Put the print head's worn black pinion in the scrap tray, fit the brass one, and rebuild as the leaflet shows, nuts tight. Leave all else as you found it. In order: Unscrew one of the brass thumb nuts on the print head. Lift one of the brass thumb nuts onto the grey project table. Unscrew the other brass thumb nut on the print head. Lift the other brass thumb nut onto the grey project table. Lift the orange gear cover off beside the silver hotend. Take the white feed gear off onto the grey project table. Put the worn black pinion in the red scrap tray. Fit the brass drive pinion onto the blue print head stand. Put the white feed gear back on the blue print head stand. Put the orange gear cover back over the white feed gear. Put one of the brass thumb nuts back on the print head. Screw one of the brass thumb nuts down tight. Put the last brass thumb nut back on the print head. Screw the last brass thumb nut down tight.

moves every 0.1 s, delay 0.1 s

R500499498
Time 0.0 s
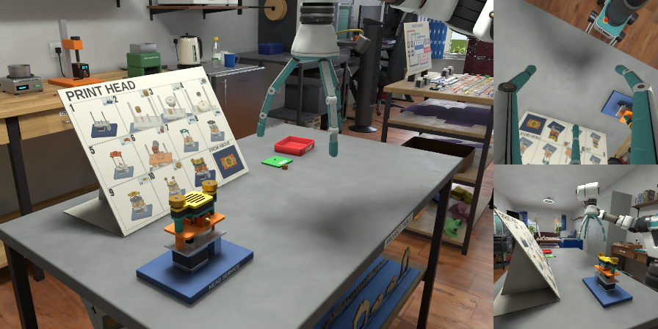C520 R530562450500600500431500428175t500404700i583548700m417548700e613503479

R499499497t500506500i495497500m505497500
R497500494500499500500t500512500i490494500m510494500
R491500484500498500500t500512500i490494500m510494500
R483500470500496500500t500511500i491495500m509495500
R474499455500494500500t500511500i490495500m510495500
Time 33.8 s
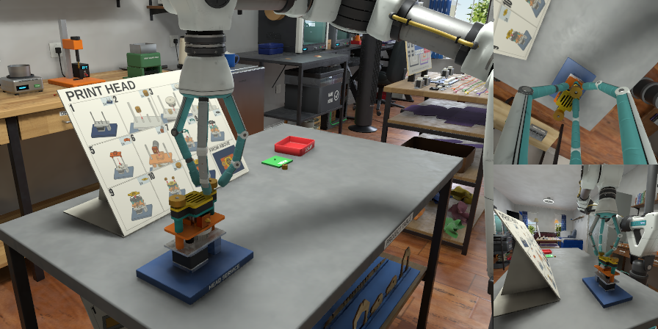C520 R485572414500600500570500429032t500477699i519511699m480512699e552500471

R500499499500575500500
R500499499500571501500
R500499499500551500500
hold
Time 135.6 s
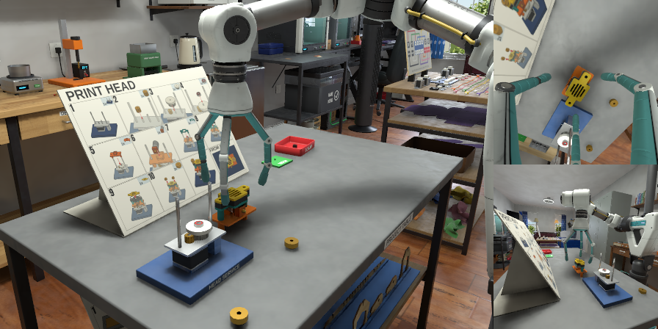C520 R492586445500600500580500440115t500440699i557533699m443533700e569496486

Rt500507500
Rt500507500
Rt500507500
Rt500507500
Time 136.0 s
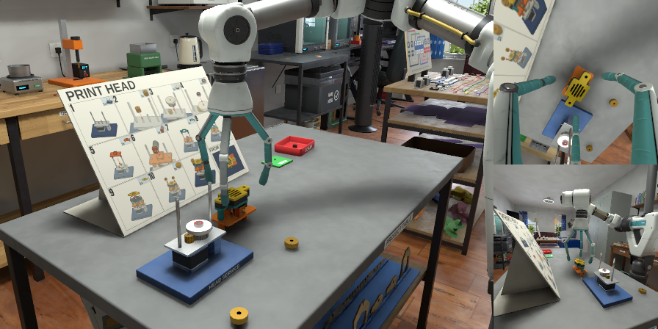C520 R492586445500600500580500440110t500449699i558533699m442533700e569496487

Rt500506500
Rt500506500
Rt500505500
Rt500505500
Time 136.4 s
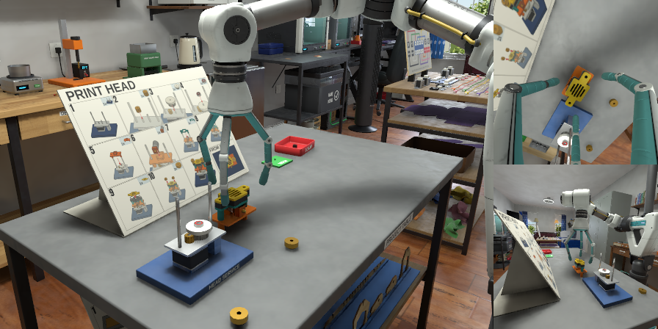C520 R492586445500600500580500440105t500457699i558533699m442533700e569496487

Rt500505500
Rt500505500
Rt500504500
R500500498t500504500
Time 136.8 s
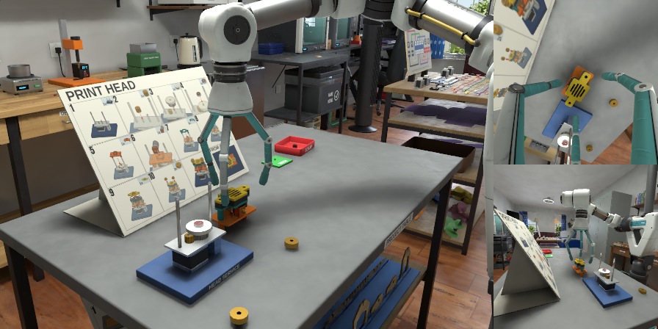C520 R492586445500600500580500440101t500463699i558533699m442533700e569496487

R500503498
R500510498
R500520498
R500528499
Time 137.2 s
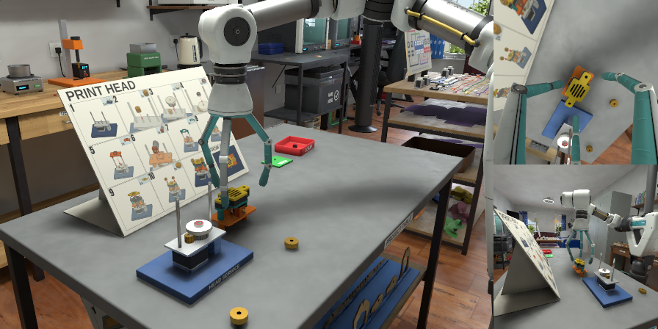C520 R492588445500600500580500440099t500466699i558533699m442533700e569498487

R500532499
R500528499
R500520498
R500510498
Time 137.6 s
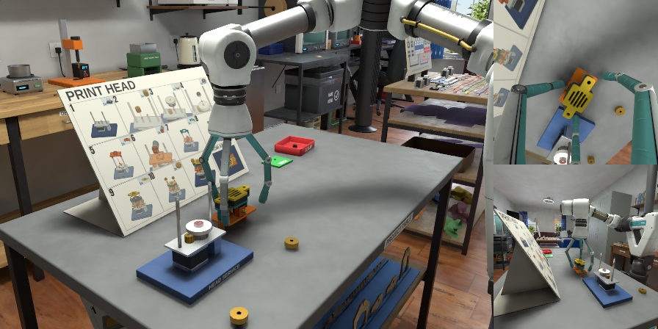C520 R492598445500600500580500440099t500466699i558533699m442533700e567502487

R501504498
hold
hold
hold
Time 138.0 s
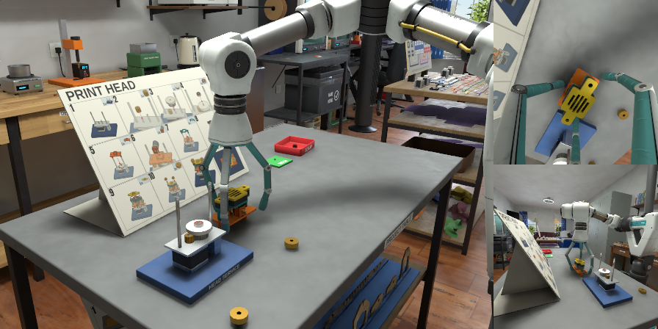C520 R492600445500600500580500440099t500466699i558533699m442533700e567503488

Rt500503501i494496501m506496501
R500499499500499500500
Rt500503500i494496500m506496500
Rt500505500i494497500m505497500
Rm504498500
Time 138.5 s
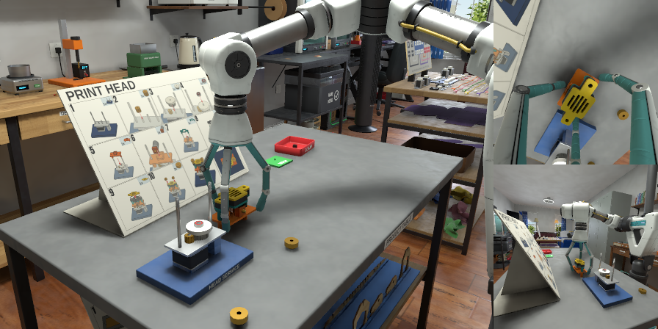C520 R492600445500600500581500441086t500470700i551529700m448529700e567503488

Rt500504500i495498500m506497500
Rt500505499i493497500m507497500
Rt500506499
Rt500506499m507498500
Rt500506499
Rt500506499
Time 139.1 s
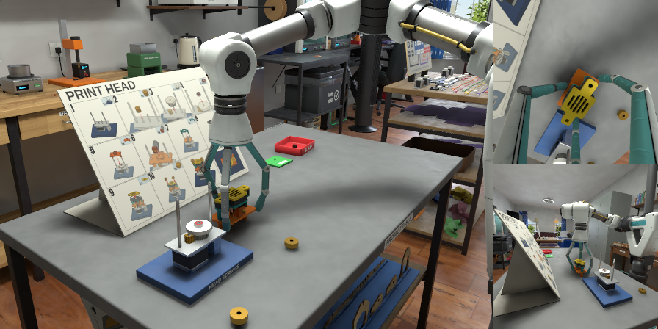C520 R492600445500600500581500441081t500475700i550529700m450530700e567503488

Rt500506499
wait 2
R500498498
R500496498
R500491498
R500484498
R500473498
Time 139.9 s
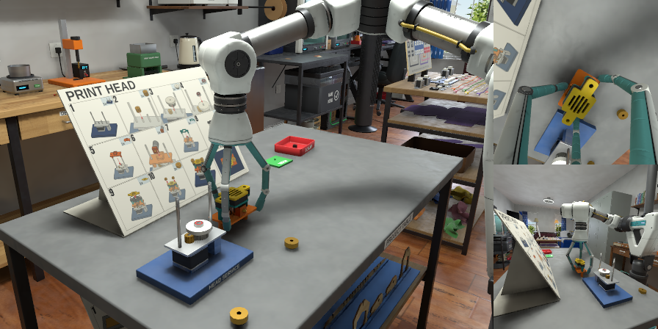C520 R492599445500600500581500441081t500475700i550529700m450530700e567502488

R500463497
R498452493e505477493
R496445487
R492441477
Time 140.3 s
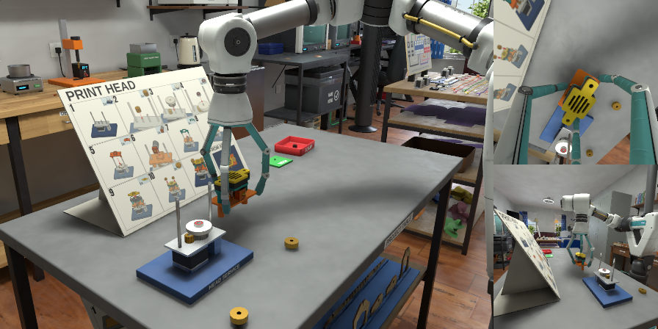C520 R492587444500600500581500441081t500475700i550529700m450530700e569495486

R489440468
R486444459
R483449451
R481459446
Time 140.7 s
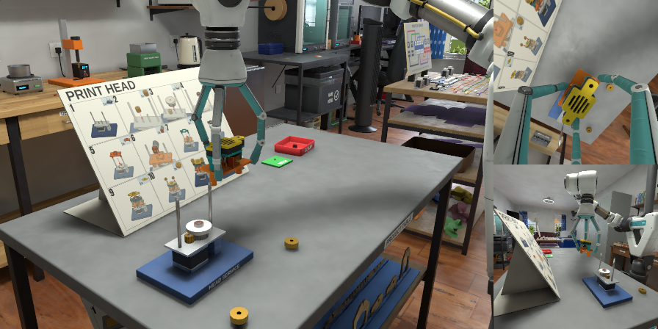C520 R488567434500600500581500441081t500475700i550529700m450530700e564487476

R480469445
R482482449
R484494455
R488506464
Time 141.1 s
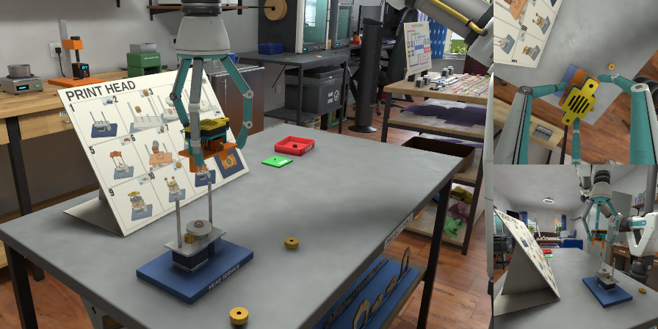C520 R482558417500600500581500441081t500475700i550529700m450530700e556484463

R491513473
R494513483
R497509491
R499505495
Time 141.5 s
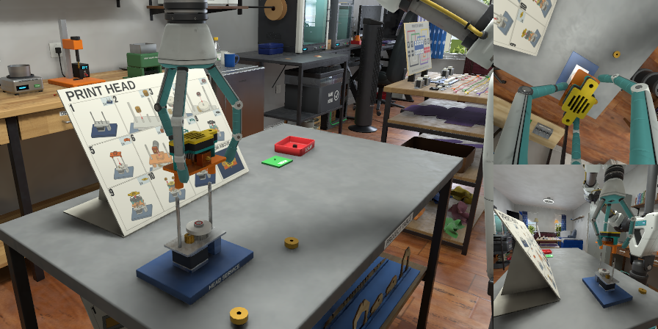C520 R479562408500600500581500441081t500475700i550529700m450530700e552486459

hold
hold
hold
hold
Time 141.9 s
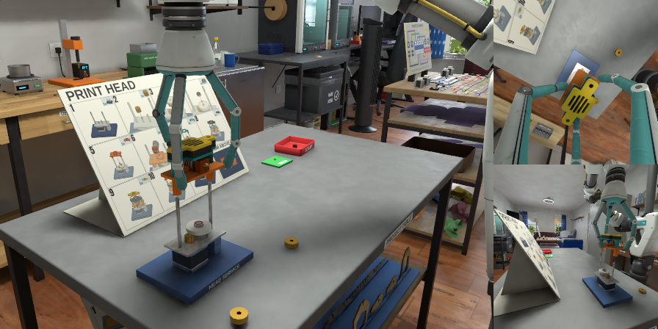C520 R478563407500600500581500441081t500475700i550529700m450530700e552486459

hold
R500499500
R500500500e500500500
R500502500
R500502499
R500503499
